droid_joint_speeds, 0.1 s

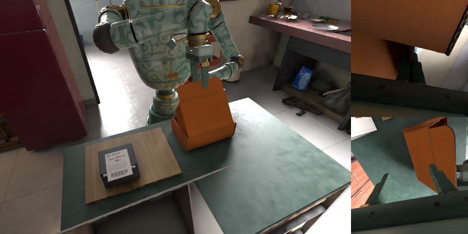R joints 96 17 -77 90 121 -124 27, 519 -45 1097, 21 0 -98, -98 6 -21, 72. L joints 32 28 -75 112 -23 -94 118, 489 102 934, 99 5 -10, -5 100 -3, 2. Torso joints 351. Base. Camera 1051 -347 1412, -74 29 -61, 38 92 -2

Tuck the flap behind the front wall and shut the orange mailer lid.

[-0.22, 0.00, -0.01, 0.11, -0.06, 0.00, -0.03, 0.34, 0.00, 0.01, 0.00, 0.01, 0.00, 0.00, 0.00, 1.00, -0.001, 0.000, 0.000, 0.00]
